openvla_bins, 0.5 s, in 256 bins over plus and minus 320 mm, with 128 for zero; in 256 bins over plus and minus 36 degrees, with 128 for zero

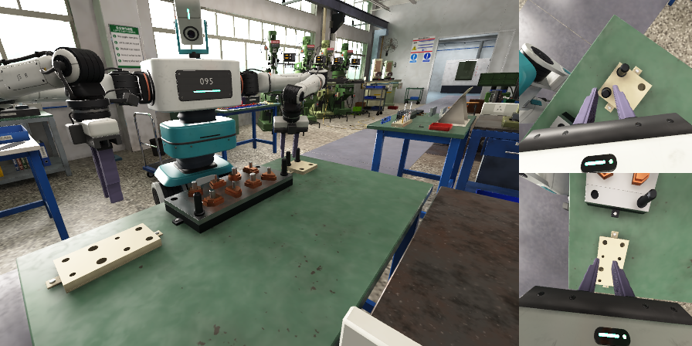R -325 46 538, 2 93 36, 73 23 -64, 30. L 121 -80 1023, 1 76 65, 100 -3 2, 36. Base. Camera 1184, -2 -93 -36

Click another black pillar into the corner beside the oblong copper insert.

128 128 128 128 128 128 59 128 130 129 128 128 128 0 128 128 128
